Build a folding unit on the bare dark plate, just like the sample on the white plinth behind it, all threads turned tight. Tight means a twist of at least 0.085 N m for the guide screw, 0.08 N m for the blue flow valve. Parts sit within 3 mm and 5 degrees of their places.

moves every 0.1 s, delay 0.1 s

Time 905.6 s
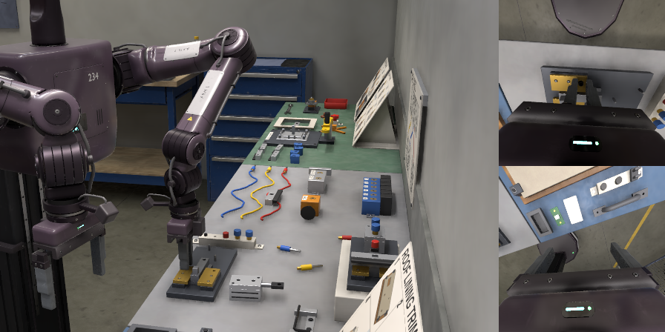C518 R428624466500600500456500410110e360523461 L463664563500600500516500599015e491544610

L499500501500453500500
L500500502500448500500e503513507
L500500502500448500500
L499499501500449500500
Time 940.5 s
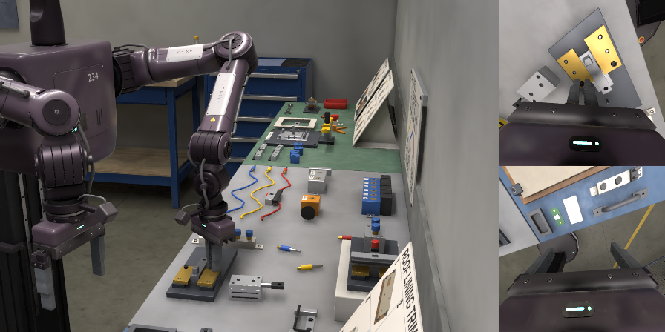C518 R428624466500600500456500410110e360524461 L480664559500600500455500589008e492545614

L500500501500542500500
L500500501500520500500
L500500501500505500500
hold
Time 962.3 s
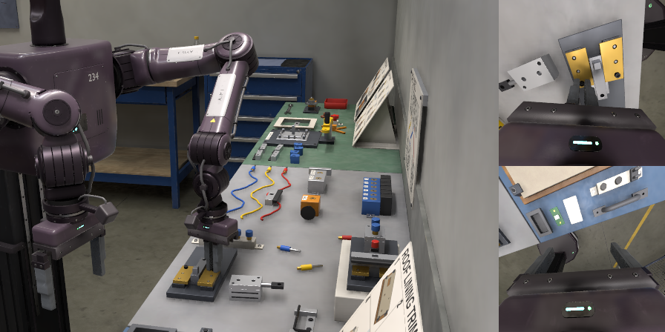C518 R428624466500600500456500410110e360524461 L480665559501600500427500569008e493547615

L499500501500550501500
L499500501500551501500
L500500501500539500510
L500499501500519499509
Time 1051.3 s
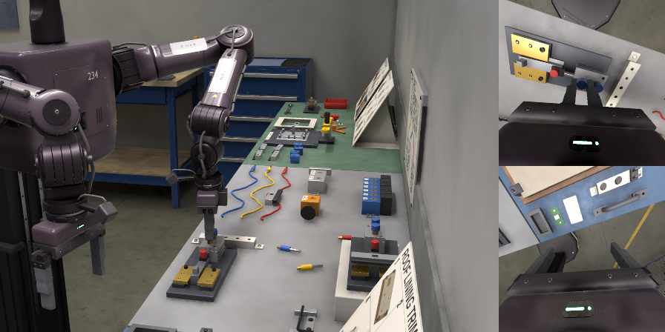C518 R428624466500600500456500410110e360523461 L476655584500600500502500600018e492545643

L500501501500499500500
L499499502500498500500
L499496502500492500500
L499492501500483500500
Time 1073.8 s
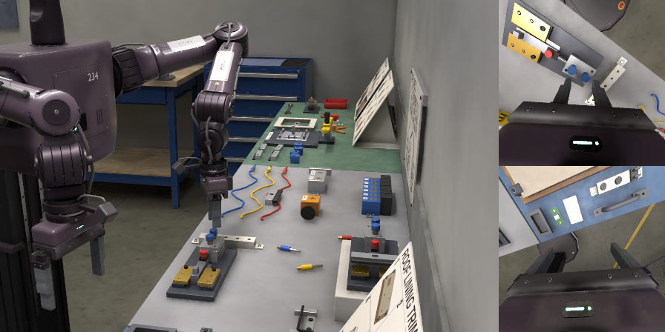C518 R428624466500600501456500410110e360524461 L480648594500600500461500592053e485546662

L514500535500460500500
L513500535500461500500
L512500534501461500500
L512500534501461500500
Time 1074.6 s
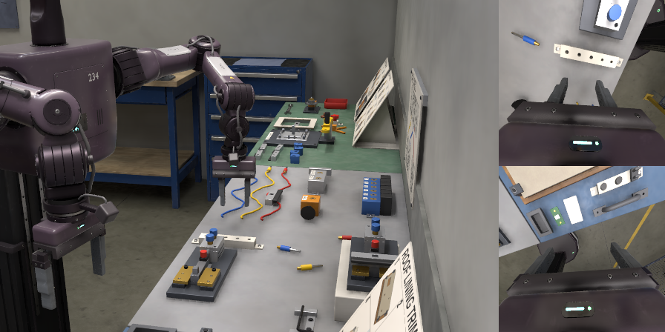C518 R428624466500600500456500410110e360524461 L493648624500600500400500494053e463557689

L513500534501461500500
L513499534500461500500
L512499534500461500500
L512499534501460499500
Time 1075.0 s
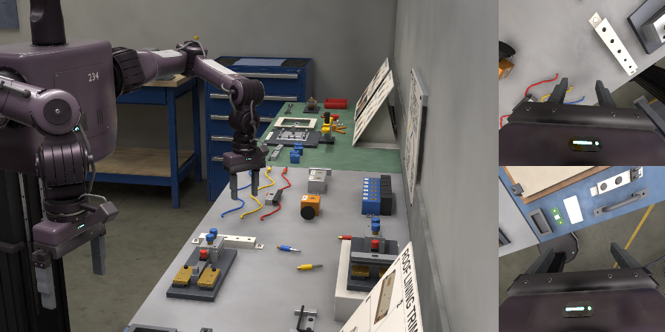C518 R428624466500600500456500410110e360524461 L498649637500600500417499444053e455561694

L512500534501460500500
L513500534500461500500
L513499534500461500500
L512499534501461500500
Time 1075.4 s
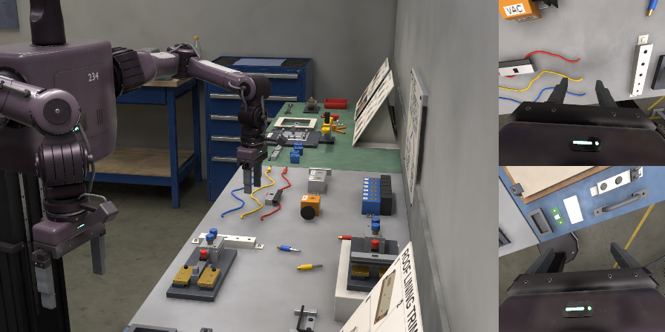C518 R428624466500600500456500410110e360524461 L505649654500600499471499404053e448563697

L512499534501461500500
L513499533500460499500e498495502
L513499533500460499500
L512499534501461500500
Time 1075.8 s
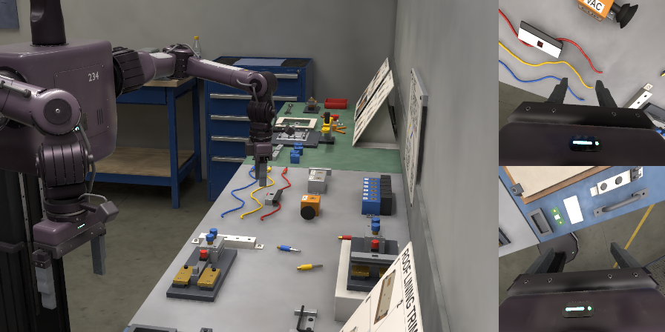C518 R428624466500600500456500410110e360524461 L511649669500600499532499405053e446562698

L512499533501461500500
L512500533500461500500
L512500533500461500500
L511506530501465500500
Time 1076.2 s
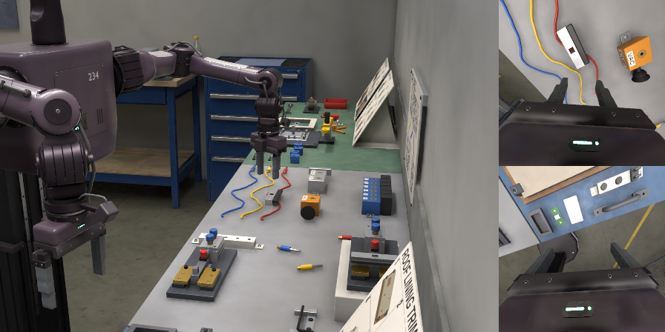C518 R428624466500600500456500410110e360524461 L516649682500600499575500434053e447561698

L509513525501470500500
L506521517501480499500
L502524508500490499500
L499519503
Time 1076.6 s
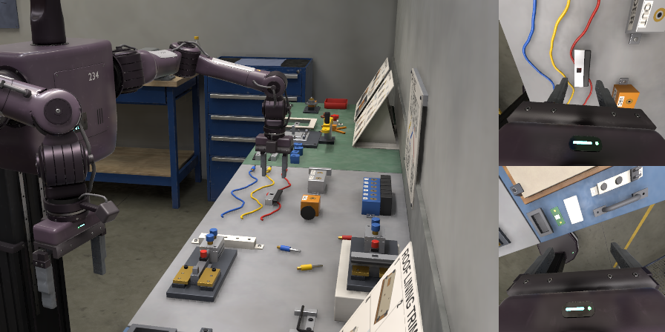C518 R428624466500600500456500410110e360524461 L521656694500600500597500475053e452561695

L499511500
L499505499501500500500
hold
hold
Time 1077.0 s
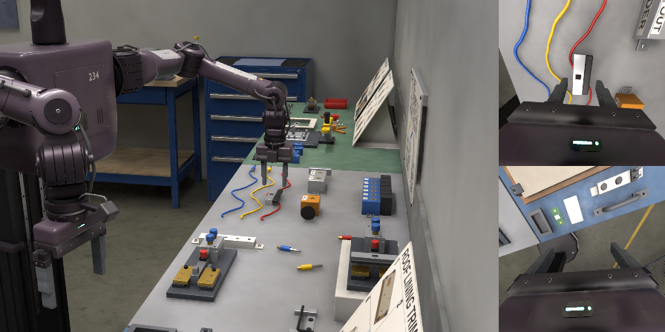C518 R428624466500600500456500410110e360524461 L521661694500600500597500476053e454561695

hold
hold
hold
L498498498
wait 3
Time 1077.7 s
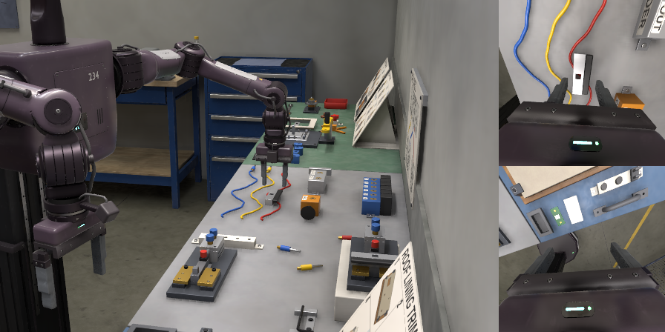C518 R428624466500600500456500410110e360524461 L521661694500600500597500476053e454561695

L499502499
L499507499
L498512499
L498516499
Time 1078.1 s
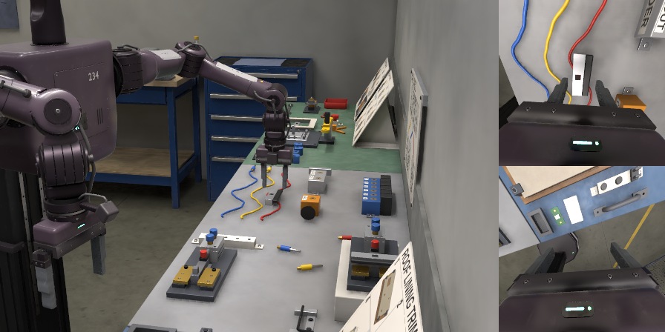C518 R428624466500600500456500410110e360524461 L521664693500600500597500476053e455561694

L498516499
L499514499
L499510500
L498506500
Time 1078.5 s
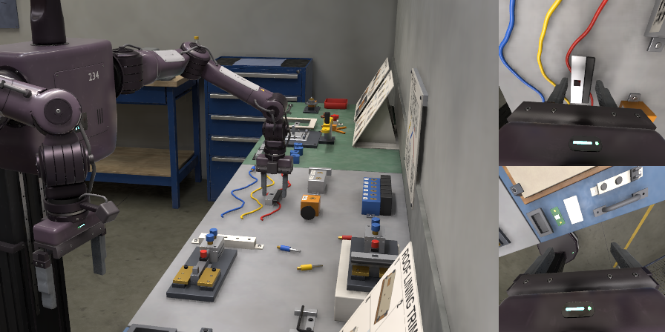C518 R428624466500600500456500410110e360524461 L521671693499600500597501476053e458561692

L499502499
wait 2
L498499500500500500460
L498499500500500500460
L499499500500500499460
hold
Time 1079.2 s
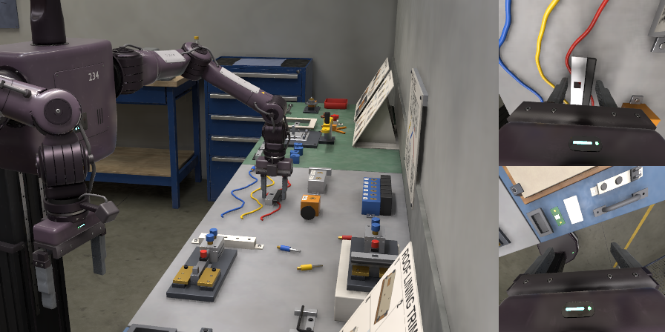C518 R428624466500600500456500410110e360524461 L521672693500600500597500476053e458561692

hold
L499498499500500500460
hold
hold
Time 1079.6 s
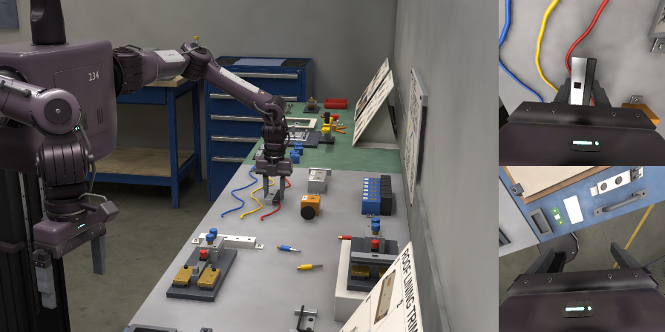C518 R428624466500600500456500410110e360524461 L521672693500600500597500476039e458561692

hold
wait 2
L498492500
L498483500
L499469499
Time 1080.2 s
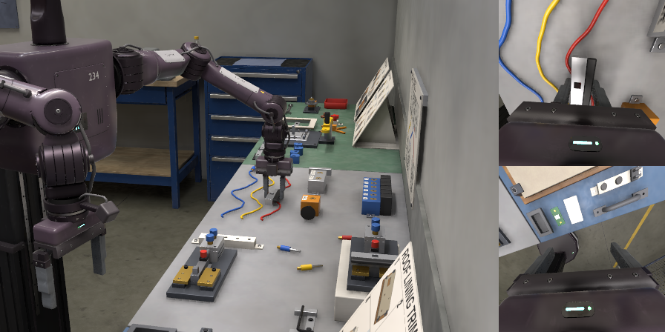C518 R428624466500600500456500410110e360524461 L521670693500600500597500476039e456561694

L498458498
L495453490500503500500
L491456479500506501500
L487470465500510501500
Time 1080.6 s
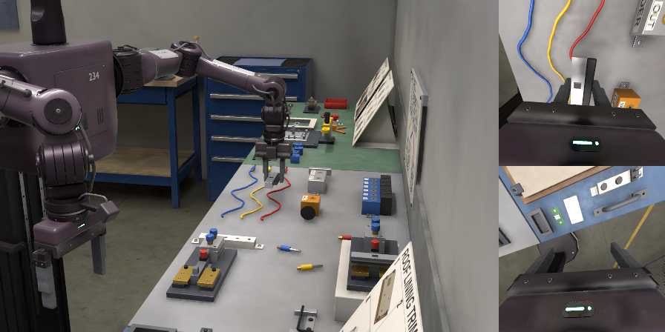C518 R428624466500600500456500410110e360524461 L520652691501600500596499473039e449560697

L483486454500514500500
L481495449500516500500e498503500
L480498449500516501500e503502498
L481498449499515500500e507501497
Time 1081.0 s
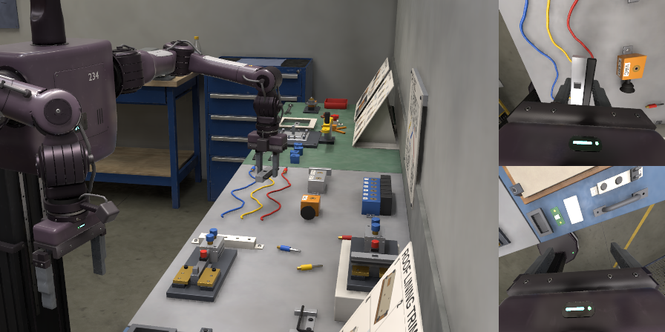C518 R428624466500600500456500410110e360524461 L513647671500600501588500453039e447561698

L481499449499515500500
L480499448499516500500
L481499448500516500500
L481499448500516500500
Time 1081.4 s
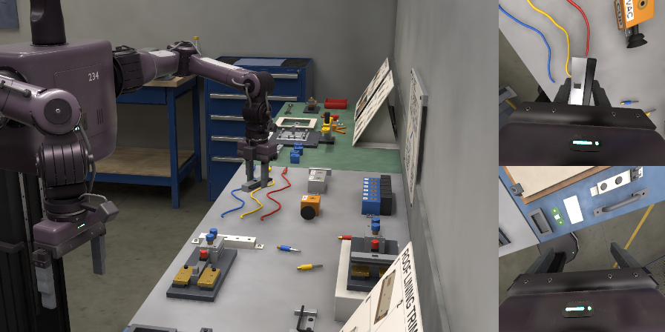C518 R428624466500600500456500410110e360524461 L505647648501600500575500434039e453560695

L481499449500516501500
L481498449499515501500
L480498449499515500500e534495477
L480499449500516500500e536493471
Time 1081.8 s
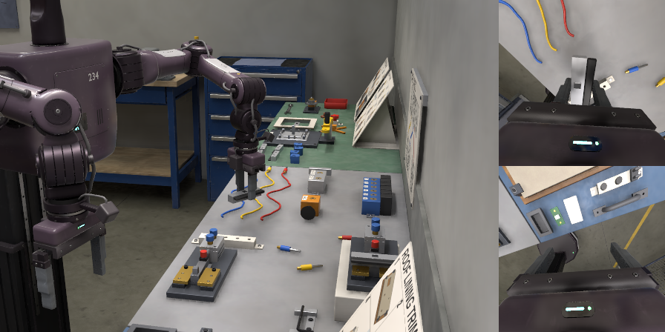C518 R428624466500600500456500410110e360523461 L497646626500600500557500418039e466559687

L481500449500516500500e537493466
L482499449499515500500e536495460
L481498450500516500500e535490456
L481498450500516500500e533488449
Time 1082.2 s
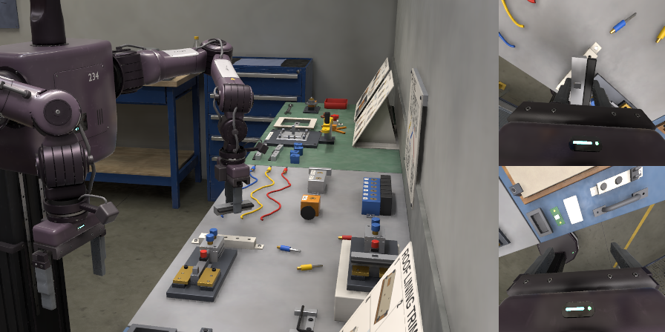C518 R428624466500600500456500410110e360524461 L488647603500600500536500407039e482555670

L481499450500515500500e529486445
L481499449499515500500e523486442
L481499450499516500500e517491441
L481498450500516500500e513497443
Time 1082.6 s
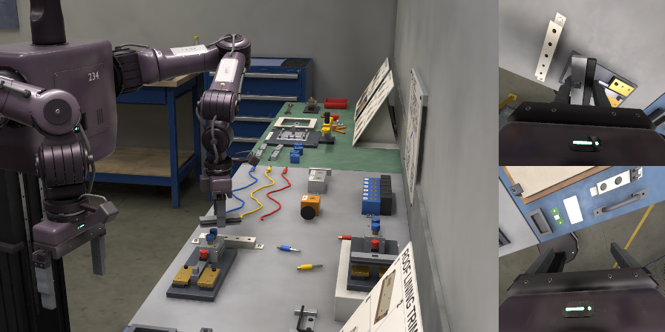C518 R428624466500600500456500410110e360524461 L480647581500600500513500401039e492550644

L481499450500516500500e508500442
L482501452499515500500e503501446
L484505457499513500500e499502452
L488512468499510500500e497508462
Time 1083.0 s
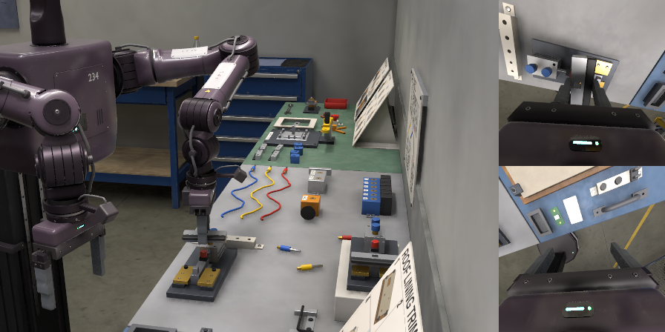C518 R428624466500600500456500410110e360524461 L473647561500600501491501400039e494550625

L492518481499507500500
L496517492
L499512499
L500505502500500500500
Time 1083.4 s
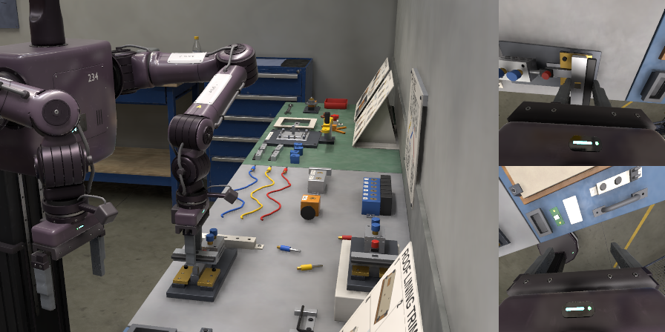C518 R428624466500600500456500410110e360524461 L469655550500600500481500402039e493555613

hold
L499499501
hold
hold
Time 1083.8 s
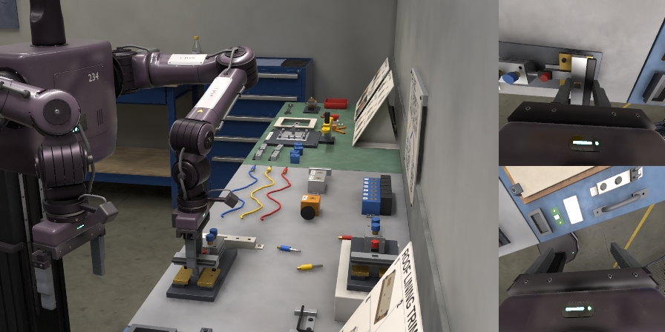C518 R428624466500600500456500410110e360524461 L469656550500600500481500402039e493555613

hold
L500499503
hold
hold
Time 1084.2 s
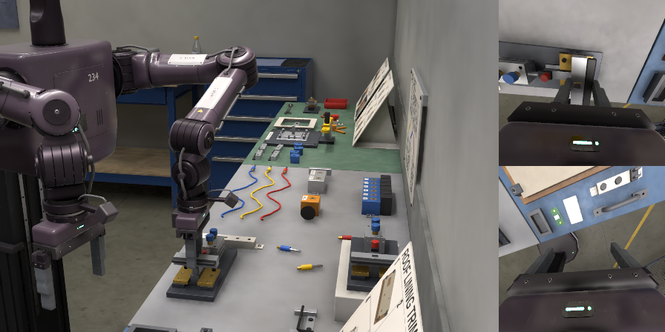C518 R428624466500600500456500410110e360524461 L470656551500600500481500402039e493555613

L499499502
hold
hold
hold
L500499501
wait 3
L499500501
L498500500
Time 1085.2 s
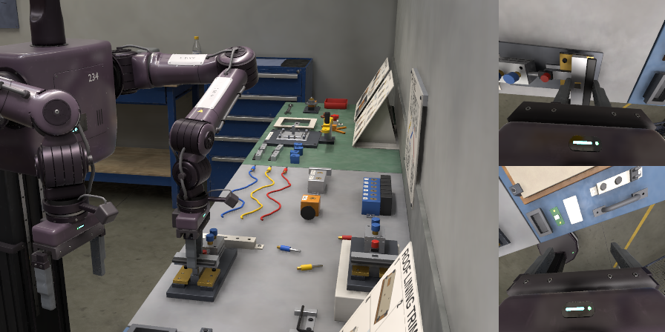C518 R428624466500600500456500410110e360524461 L469656551500600500481500402039e493555613

L498501500
L499501501
L500503502
L500506502
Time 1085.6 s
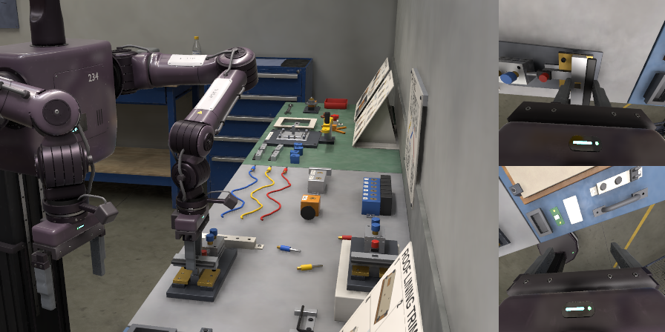C518 R428624466500600500456500410110e360524461 L469657551500600500481500402039e493556613

L499507501
L500507501
L500506502
L500504502
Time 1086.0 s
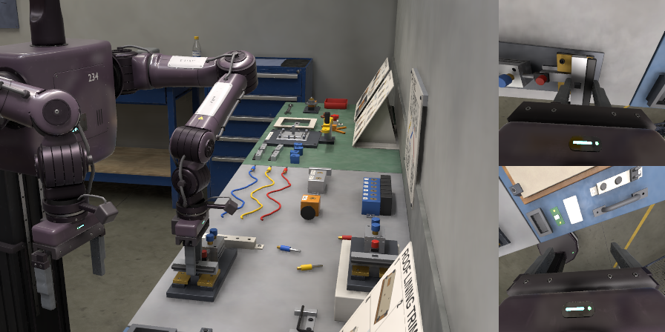C518 R428624466500600500456500410110e360524461 L469660551500600500480500402039e493558612

L500503501
hold
L500500501
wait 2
L500500501500500500510
L500500501500500500509
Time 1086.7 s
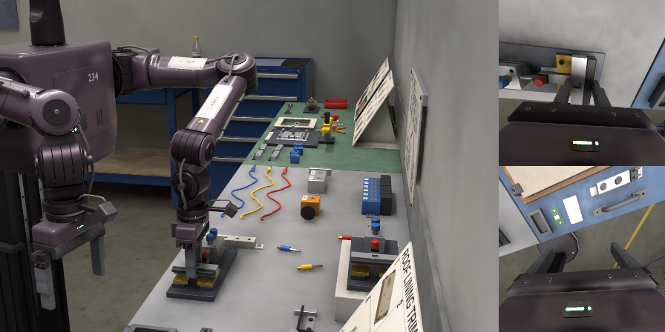C518 R428624466500600500456500410110e360524461 L469661551500600500481500402039e493559612

hold
hold
hold
hold
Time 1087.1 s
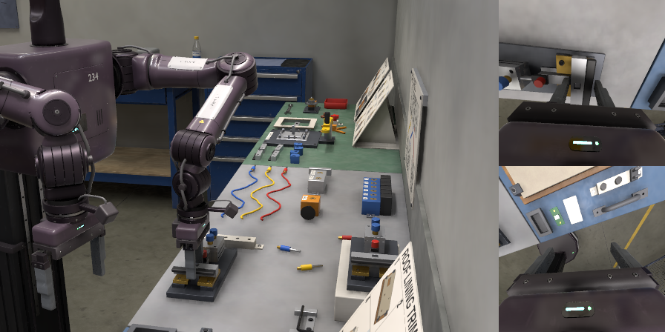C518 R428624466500600500456500410110e360524461 L469662551500600500481500402048e493559612

hold
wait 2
L500494501
L500487501
L499476502
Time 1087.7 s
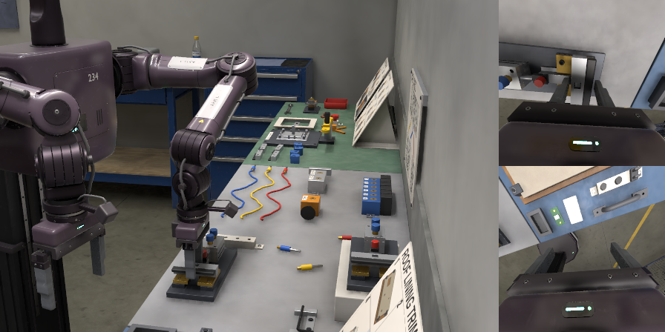C518 R428624466500600500456500410110e360524461 L469661551500600500480500402048e493558612

L500466504500500500522
L506461510e499467513
L512462520e498461523
L518471530
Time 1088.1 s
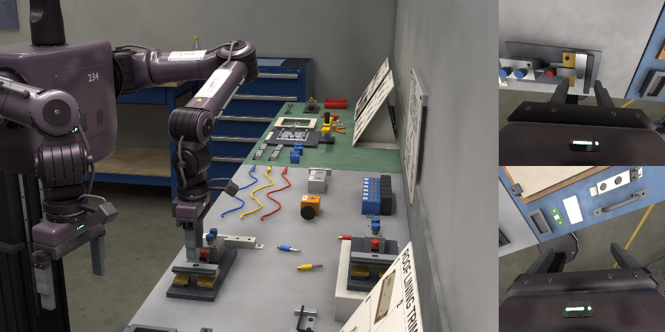C518 R428624466500600500456500410110e360524461 L471645553500600500481500402058e493544620

L523481537
L525487538500500500500
L524489536
L519491530
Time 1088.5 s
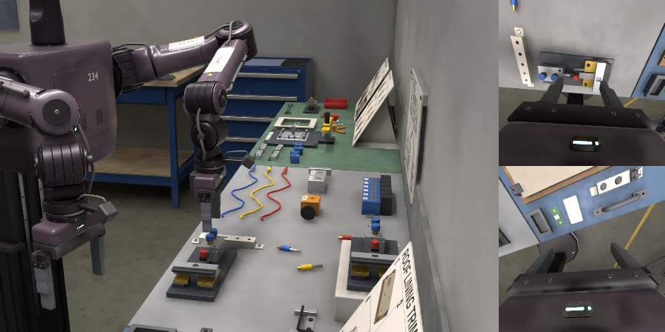C518 R428624466500600500456500410110e360524461 L480637566500600499481499402070e492541634

L514492523
L509494515e496496514
L505496510e497496507
L502499505
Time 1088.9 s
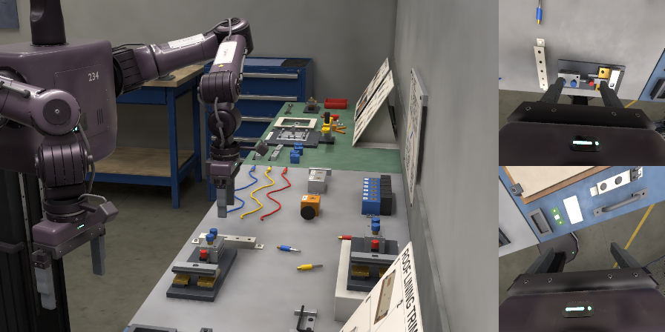C518 R428624466500600500456500410110e360524461 L487634577500600500481500402070e490539647

L501499502
hold
hold
L499500501
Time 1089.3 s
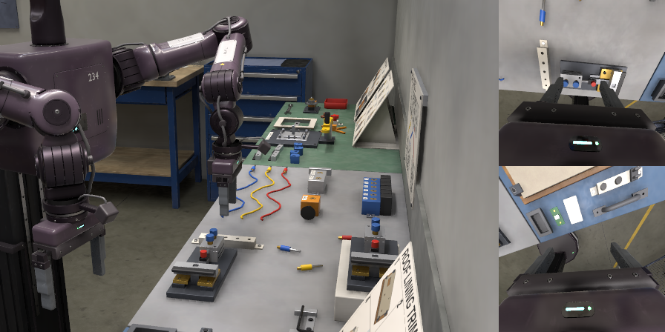C518 R428624466500600500456500410110e360524461 L488634578500600500481500402070e489539647

hold
hold
hold
hold
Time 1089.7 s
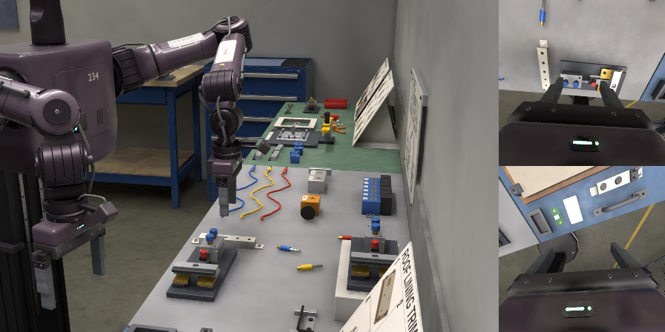C518 R428624466500600500456500410110e360524461 L488634578500600500481500402070e490539647

hold
hold
hold
hold
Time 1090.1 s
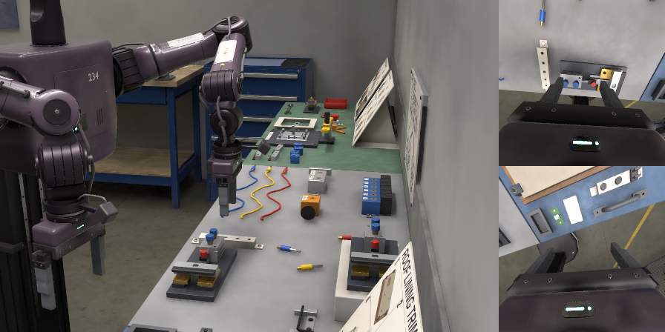C518 R428624466500600500456500410110e360524461 L488634578500600500481500402070e490539647

done
